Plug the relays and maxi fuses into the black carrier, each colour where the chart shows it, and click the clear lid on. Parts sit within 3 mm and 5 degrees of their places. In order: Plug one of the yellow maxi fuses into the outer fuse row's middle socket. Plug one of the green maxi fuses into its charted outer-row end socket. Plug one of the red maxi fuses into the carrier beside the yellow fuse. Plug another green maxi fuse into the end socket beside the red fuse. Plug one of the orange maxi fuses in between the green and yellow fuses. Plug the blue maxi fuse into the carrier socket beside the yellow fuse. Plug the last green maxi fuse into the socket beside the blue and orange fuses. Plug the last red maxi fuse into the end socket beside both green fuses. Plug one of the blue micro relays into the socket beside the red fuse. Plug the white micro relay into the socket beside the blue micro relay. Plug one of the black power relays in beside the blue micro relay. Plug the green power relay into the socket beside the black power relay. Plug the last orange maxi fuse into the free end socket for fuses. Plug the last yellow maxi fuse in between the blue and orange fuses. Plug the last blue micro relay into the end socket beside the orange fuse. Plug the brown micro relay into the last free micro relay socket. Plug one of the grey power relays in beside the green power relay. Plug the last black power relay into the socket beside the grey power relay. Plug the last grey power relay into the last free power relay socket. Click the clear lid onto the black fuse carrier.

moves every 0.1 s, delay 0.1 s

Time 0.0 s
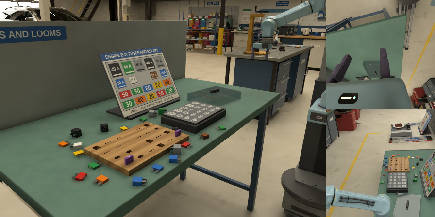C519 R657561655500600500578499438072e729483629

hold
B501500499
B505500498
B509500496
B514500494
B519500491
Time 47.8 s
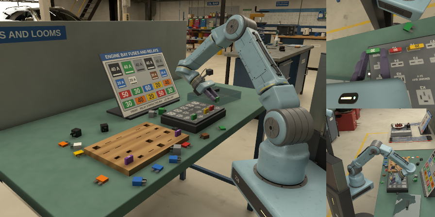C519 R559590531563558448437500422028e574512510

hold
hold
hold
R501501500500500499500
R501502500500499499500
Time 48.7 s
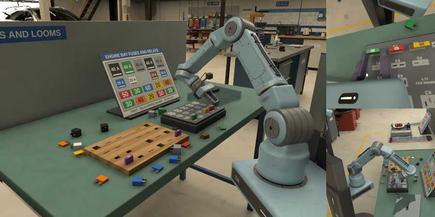C519 R559594531564557449438500422028e573514512

R500507500
R501507500
R501507501
R501509501
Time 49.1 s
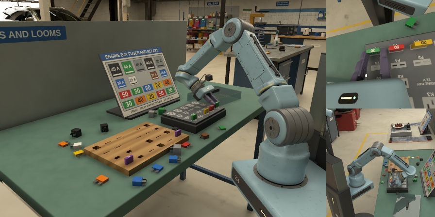C519 R559595531565557449438501422028e573515513

R501509501e504505506
R501504500
R501501500
R501499500
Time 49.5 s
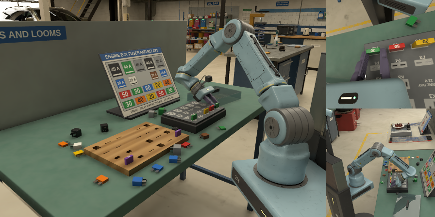C519 R559596531565557449438501422028e573516514

hold
hold
R500500500
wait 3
R500500500500500500510
R500499500500500500508
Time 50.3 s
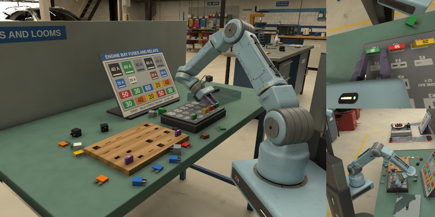C519 R559596531564557449438500422028e573516514

hold
hold
hold
R500499499
R498494500
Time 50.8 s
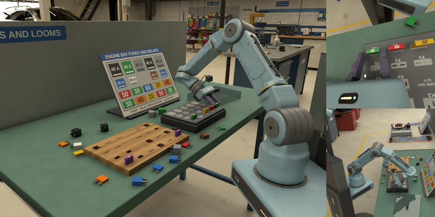C519 R559596531564557449438500422036e573515514

R495481503
R491473502500499500500
R487476495501497502500
R481484484503493504500
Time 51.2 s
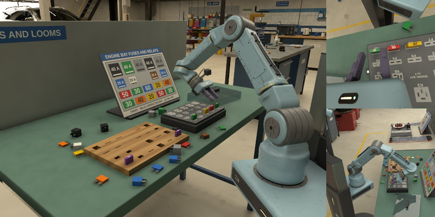C519 R556588531564558450439500421036e572513510

R475495469505488506500
R468501457506484509500e496482477
R465504453506483511500
R465504452505483512500
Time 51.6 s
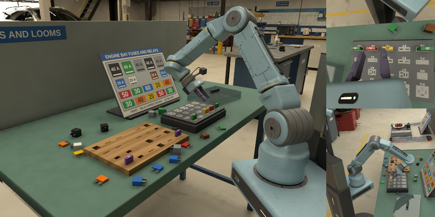C519 R545586516565568467455500411036e570505501

R464503451504482512500
R465503452504482512500
R464504452503483513500e490491480
R464504452502483513500e490494483
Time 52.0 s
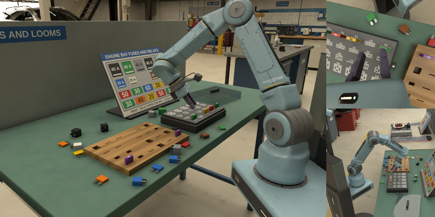C519 R530587495558581489481500402036e566499490

R464504453501483513500
R465503453500483513500
R464503452499482513500
R464504452498482513500
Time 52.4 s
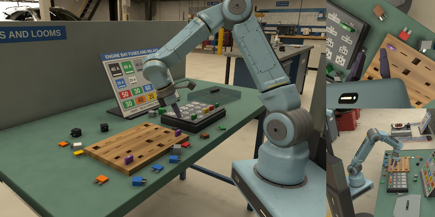C519 R515589474542591503507500400036e561497482

R464504452498482513500e482505491
R464503453497483512500
R464503454496483512500
R463504453495482512500
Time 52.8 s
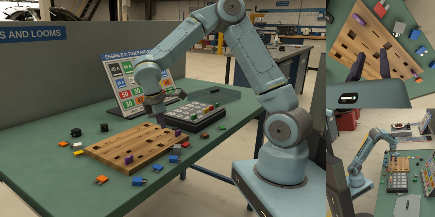C519 R499591453523597508533500406036e553498477

R464504453494482512500
R464504454493483511500
R464503454493483511500e473516494
R462503454492482511500e472519495
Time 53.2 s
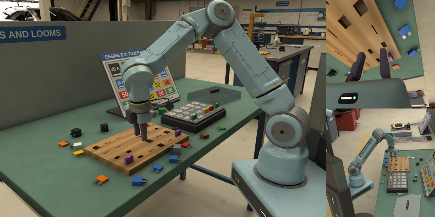C519 R484592432505600503557499418036e543503472

R462504454491482510500e471521493
R464505456491484509500e472523492
R467507460492485508500e473524493
R473511469493488507500
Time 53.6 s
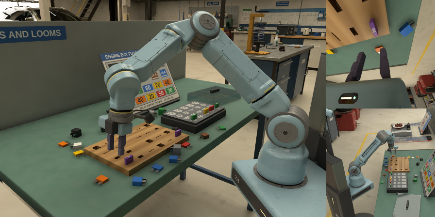C519 R469594412492599489577499436036e530511469

R483516481496492504500
R491518491498496502500
R496511497
hold
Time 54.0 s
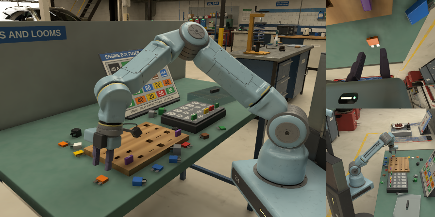C519 R463600403489598483583500444036e522519466

hold
hold
R499500501
R499500502
hold
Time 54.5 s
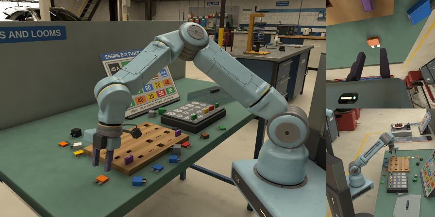C519 R463600404489598483583500444036e522520466

hold
hold
R500507498500501500500
R500514497500502500500
R499519497
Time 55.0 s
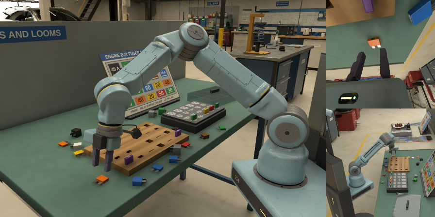C519 R463601404488598483582500443036e521520466

R499519497
R499514498
R500507499
R500502500
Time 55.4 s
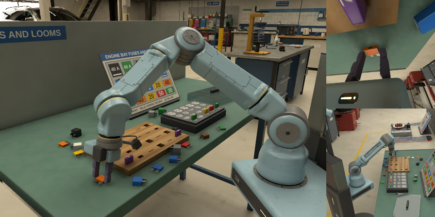C519 R462609403488598483582500442036e518523465

hold
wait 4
R500500499
hold
hold
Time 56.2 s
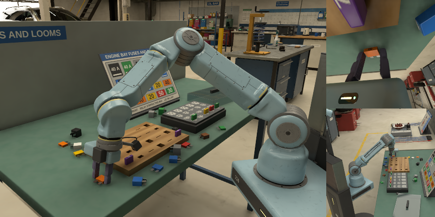C519 R462609402488598483582500443036e518524465

hold
R500500500500500500483
hold
hold
hold
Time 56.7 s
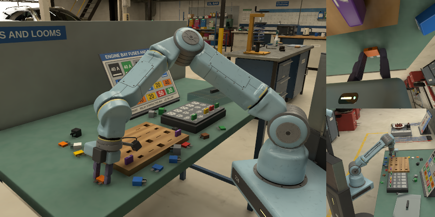C519 R462609402488598483582500443029e518524465

hold
hold
R501493502500501500500
R501480505500502500500e508491506
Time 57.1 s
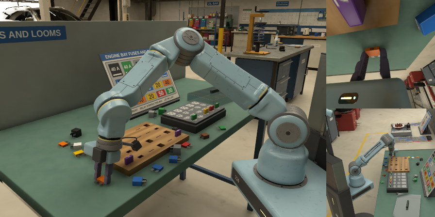C519 R462609402488598483582500443028e518524465

R503474515500504500500
R504479529500508500500
R506485541500512500500
R507490549500514500500
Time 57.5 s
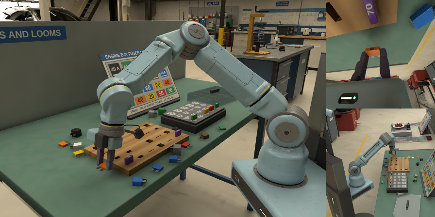C519 R463600409487598484578500437028e524518469

R507497550500514500500e523491525
R506503544500513499500
R504511532500509499500
R502518517500505500500
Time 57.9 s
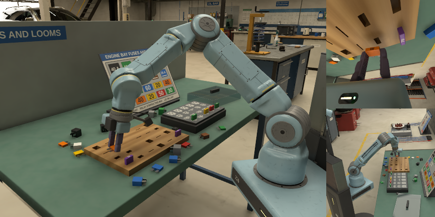C519 R466599430484598487563500422028e534513479

R500517507
hold
hold
hold
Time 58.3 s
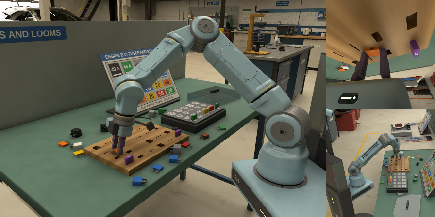C519 R466604434483598488559500420028e533515482

R500501500500500500510
R500501500500500500507
R500500499
hold
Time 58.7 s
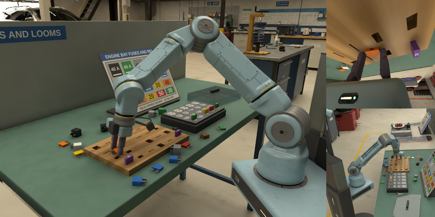C519 R466605434483598488559500420035e533515481

hold
R501500500
R501500499
R501498499497500504500
R501497500494500509500
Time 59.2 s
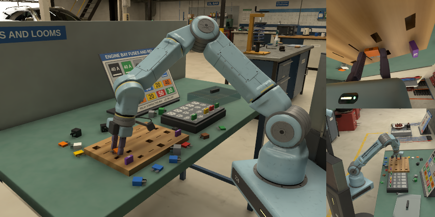C519 R466604434483598488559500420035e533515481

R502498503489500515500e519497522
R502499503486500519500e521502529
R502499502487500517500
R502500500490500513500
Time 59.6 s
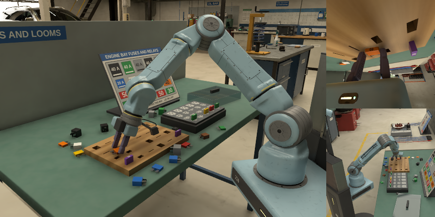C519 R467604435464590474559500419035e540514489

R501501499495500507500
hold
hold
hold
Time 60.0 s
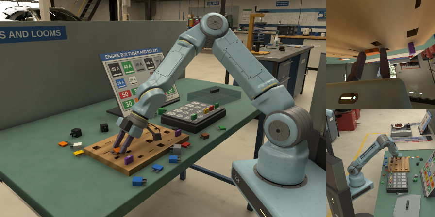C519 R467604434454582466559500420035e543512490

R500500501500500500483
hold
hold
hold
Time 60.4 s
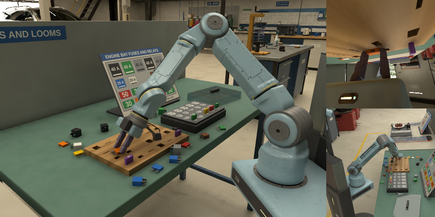C519 R467604435454582466559500419029e543512490

hold
hold
R501493501500501499500
R504477504502502498500
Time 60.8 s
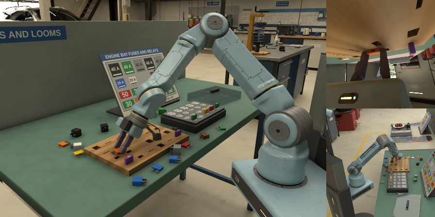C519 R468603435454582466559500419028e543512490

R512466512504506494500
R524468523508513487500
R534478532510518480500
R540487536510521476500e523479487
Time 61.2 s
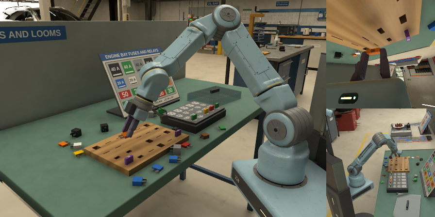C519 R475591442462590480547500412028e553506491

R543493541509523473500e518484489
R544495542507523472500e513489491
R545495542505523471500e509494495
R544494542503523471500e506498501
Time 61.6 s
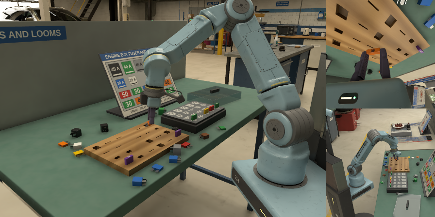C519 R493587460496600498515499401028e562498486

R545494543500524470500e504502506
R544494543497523471500e503506512
R544495542495523472500e503509517
R545495543493523472500e503512522
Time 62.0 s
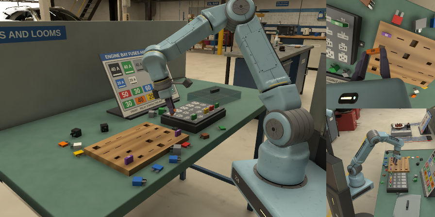C519 R512584478537593491480499402028e565498488

R544494542490523472500e505515526
R543494542488523474500e507518529
R538499538488520478500
R529508529490515483500
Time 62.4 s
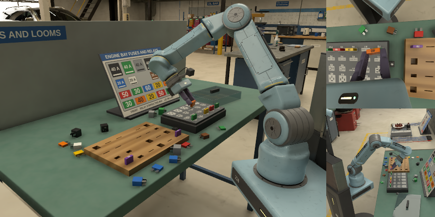C519 R530582496561570462448499415028e568504499

R519518518493510489500
R509526509497505495500
R503524503
R500513500
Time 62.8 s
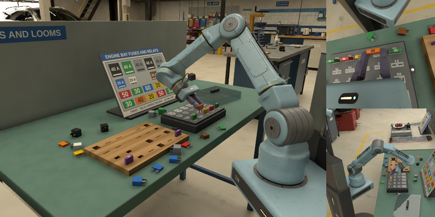C519 R537590503564557449437500422028e568512508

R500503500500500500500
hold
hold
R500501500
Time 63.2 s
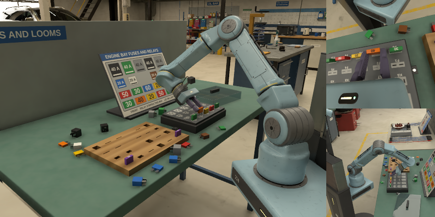C519 R537592503564557449437500422028e567514509

R500502500500499500500
R500503501
R500504501
R500505500e501505505
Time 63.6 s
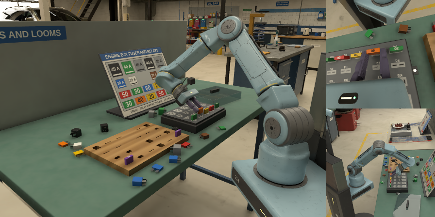C519 R537593503564557449438500421028e567514510

R500506500
R500506500
R500507500
R500507500
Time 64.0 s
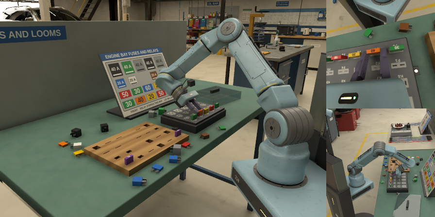C519 R537594503565557449438500421028e567516511

R500509500
R500510500
R500505501
R500503501
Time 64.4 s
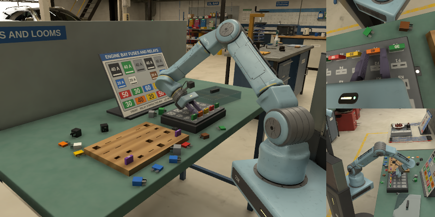C519 R537596503565556449438501421028e566517512

R500500501
R500499501
hold
hold
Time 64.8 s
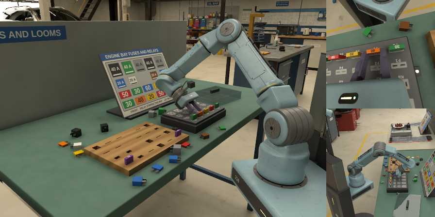C519 R537596503564557449438500422028e566517512

R500499500500500500510
R500499500500500500508
hold
R500500501
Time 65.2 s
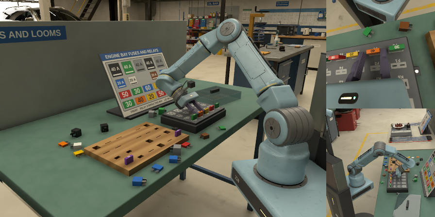C519 R537596502564557449438500422038e566516512

hold
R499500500
R497493500
R495479503
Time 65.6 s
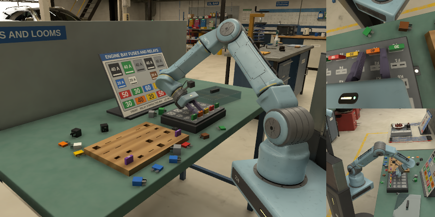C519 R537595503564557449438500422036e566516512

R492473500501497501500
R490477492503493503500
R486487478505486508500e497483481
R484498462507478513500e496481475
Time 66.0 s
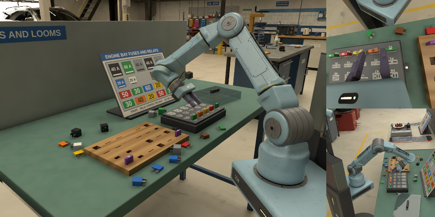C519 R533586501566561456444500417036e566511506

R481504451508472517500e494479470
R479506445507469520500e494478467
R479506446505469521500e496480469
R479506446502469522500e497484473
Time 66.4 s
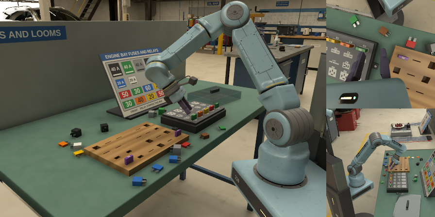C519 R525587479558581490484500401036e563502494

R478506445499468522500e498487476
R478506446497468522500e497491481
R478506446494469521500e497494487
R478506446491469521500e494498493
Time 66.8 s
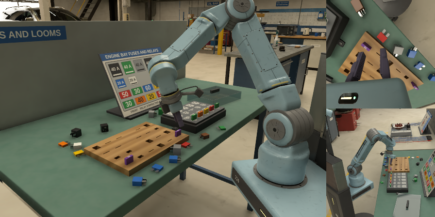C519 R516590455529595509532500405036e562497483

R478506447489469520500e491504499
R477506447487469518500e486510505
R478507450486470516500e481515510
R480509456486473513500e476520513
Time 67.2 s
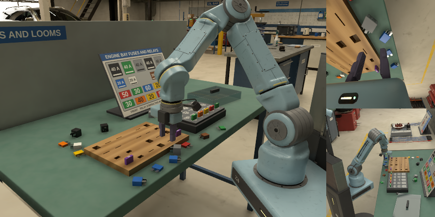C519 R507593432499600498571500430036e557498482

R485513466488480509500
R490518480492488505500
R495516491496495502500
R498509498
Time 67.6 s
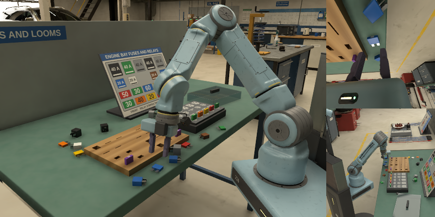C519 R501599419490598482587500451036e547506485

hold
R500500501500500500500
hold
hold
R499507500500501501500
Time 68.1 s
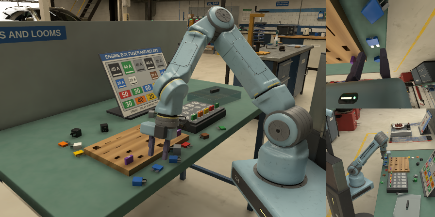C519 R501600419490598482587499452036e546507486

R498515499
R498519498501501500500
R499519499
R500514499
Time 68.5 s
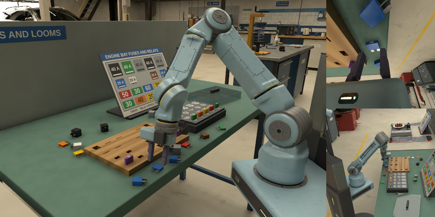C519 R501605419490598482587500450036e542508484

R500507500
hold
R500500500
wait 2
R500500500500500500483
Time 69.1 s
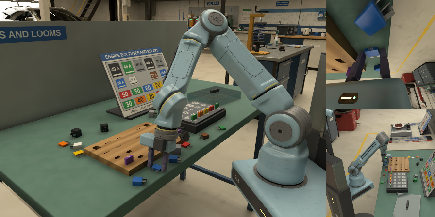C519 R501609418490598483587500450036e540510483

hold
hold
hold
hold
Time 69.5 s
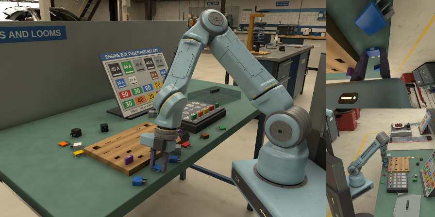C519 R501609418490598483587500450028e540510483

hold
R500492500
R499478501500501500500e513494506
R496473508500502500500
